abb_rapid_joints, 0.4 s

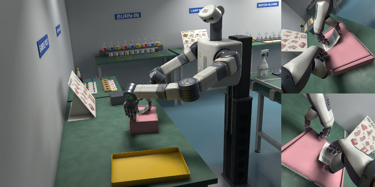R joints 58 19 -74 107 25 -98 80, 525 -8 903, 0 0 -100, 99 -11 0, 56, tips 15 12 124, 21 82 125, 4 83 125, -13 82 122, -27 85 109. L joints 75 30 -84 71 111 -64 -63, 598 82 898, 1 0 -100, 7 100 0, 39, tips 15 -20 124, 21 -74 125, 4 -74 125, -13 -75 122, -27 -77 109. Torso joints 702. Base. Camera 815 1592 1544, -16 -94 -31, -98 19 -7
T_ROB_R: MoveAbsJ [58.4,19.1,-73.7,107.3,25.1,-98.4,80.0], vmax, fine, tool0;
T_ROB_R: g_MoveTo 55.8;
T_ROB_R: Set_thumb [15.0,11.5,124.4];
T_ROB_R: Set_index [21.1,82.2,125.4];
T_ROB_R: Set_middle [4.4,82.6,125.5];
T_ROB_R: Set_ring [-12.8,82.5,122.0];
T_ROB_R: Set_little [-27.4,84.9,109.0];
T_ROB_L: MoveAbsJ [75.3,29.9,-83.9,70.6,110.6,-64.2,-62.7], vmax, fine, tool0;
T_ROB_L: g_MoveTo 39.2;
T_ROB_L: Set_thumb [14.6,-19.9,124.4];
T_ROB_L: Set_index [21.2,-74.3,125.0];
T_ROB_L: Set_middle [3.6,-74.0,124.8];
T_ROB_L: Set_ring [-12.7,-74.9,122.1];
T_ROB_L: Set_little [-27.5,-77.2,109.1];
Set_torso [702.5];
Set_base [0.0,0.0,0.0];

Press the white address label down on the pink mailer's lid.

T_ROB_R: MoveAbsJ [58.2,18.9,-73.8,107.4,24.9,-98.7,80.3], vmax, fine, tool0;
T_ROB_R: g_MoveTo 55.5;
T_ROB_R: Set_thumb [14.7,12.0,123.9];
T_ROB_R: Set_index [21.0,81.6,125.3];
T_ROB_R: Set_middle [4.4,82.0,124.7];
T_ROB_R: Set_ring [-12.8,82.7,122.0];
T_ROB_R: Set_little [-27.0,84.8,109.3];
T_ROB_L: MoveAbsJ [74.8,29.8,-83.8,70.1,110.8,-64.0,-63.3], vmax, fine, tool0;
T_ROB_L: g_MoveTo 41.3;
T_ROB_L: Set_thumb [15.6,-17.9,124.9];
T_ROB_L: Set_index [21.2,-74.4,125.0];
T_ROB_L: Set_middle [3.4,-74.7,125.0];
T_ROB_L: Set_ring [-12.7,-74.8,122.1];
T_ROB_L: Set_little [-27.5,-77.0,109.1];
